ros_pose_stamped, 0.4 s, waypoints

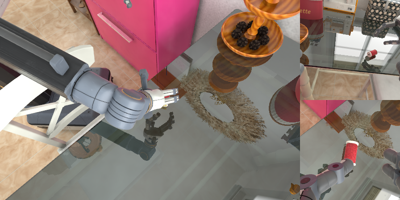R 695 -320 94, 24 50 -83, 96 1 28, 41, tips 0 -4 142, 12 54 146, -12 54 146. L 647 6 214, 61 -71 -35, -72 -68 14, 126, tips 0 75 145, 12 -74 147, -12 -74 147. Camera 713 -570 625, -8 41 -91, 100 4 -6
right_pose: {position: {x: 0.6950, y: -0.3195, z: 0.0940}, orientation: {x: -0.647, y: -0.705, z: -0.278, w: 0.085}}
right_gripper: {position: 0.0407}
right_thumb: {thumb_x: 0.0000, thumb_y: -0.0038, thumb_z: 0.1425}
right_index: {index_x: 0.0115, index_y: 0.0540, index_z: 0.1464}
right_middle: {middle_x: -0.0115, middle_y: 0.0540, middle_z: 0.1464}
left_pose: {position: {x: 0.6468, y: 0.0064, z: 0.2142}, orientation: {x: 0.769, y: -0.289, z: 0.498, w: 0.276}}
left_gripper: {position: 0.1261}
left_thumb: {thumb_x: 0.0000, thumb_y: 0.0752, thumb_z: 0.1454}
left_index: {index_x: 0.0115, index_y: -0.0741, index_z: 0.1465}
left_middle: {middle_x: -0.0115, middle_y: -0.0741, middle_z: 0.1465}

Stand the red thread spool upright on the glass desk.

right_pose: {position: {x: 0.7040, y: -0.3105, z: 0.0732}, orientation: {x: -0.710, y: -0.625, z: -0.310, w: 0.093}}
right_gripper: {position: 0.0409}
right_index: {index_x: 0.0115, index_y: 0.0541, index_z: 0.1461}
right_middle: {middle_x: -0.0115, middle_y: 0.0541, middle_z: 0.1461}
left_pose: {position: {x: 0.6465, y: 0.0062, z: 0.2144}, orientation: {x: 0.769, y: -0.289, z: 0.499, w: 0.276}}
